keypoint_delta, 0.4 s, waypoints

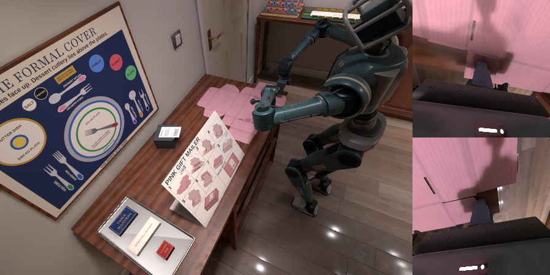R 371 965 1156, 1 100 2, 48 -2 88, 0. L 238 957 913, 0 100 0, 47 0 88, 0. Base. Camera 978, -9 76 65, 99 11 0

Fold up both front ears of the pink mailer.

R498494496500500499500500499 L500506499502500506497500498 B500500500
